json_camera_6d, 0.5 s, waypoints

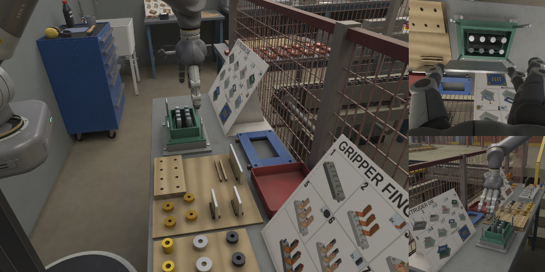R -37 -151 951, 3 85 53, -15 -52 84, 140, tips 0 -84 177, 30 113 166, 0 80 179, -30 126 155. Base. Camera 1427, -4 -85 -53
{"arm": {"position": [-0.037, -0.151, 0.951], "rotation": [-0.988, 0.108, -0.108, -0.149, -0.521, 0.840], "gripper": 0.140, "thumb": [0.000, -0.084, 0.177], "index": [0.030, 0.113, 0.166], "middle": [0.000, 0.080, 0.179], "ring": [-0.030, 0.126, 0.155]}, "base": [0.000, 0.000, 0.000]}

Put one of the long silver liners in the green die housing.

{"arm": {"position": [-0.046, -0.124, 1.000], "rotation": [-0.988, 0.111, -0.109, -0.151, -0.525, 0.838], "gripper": 0.126, "thumb": [0.000, -0.061, 0.181], "index": [0.030, 0.113, 0.167], "middle": [0.000, 0.043, 0.182], "ring": [-0.030, 0.127, 0.155]}, "base": [0.000, 0.000, 0.000]}
